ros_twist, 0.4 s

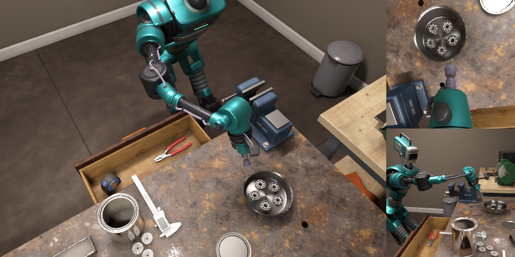R 685 -213 100, 48 0 -88, -2 -100 -2, 40. Camera 961 -589 896, -49 32 -81, 55 84 0

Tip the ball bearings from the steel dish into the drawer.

twist: {linear: {x: 0.030, y: -0.002, z: -0.035}, angular: {x: 0.00, y: 0.00, z: 0.00}}
gripper: {position: 0.040}
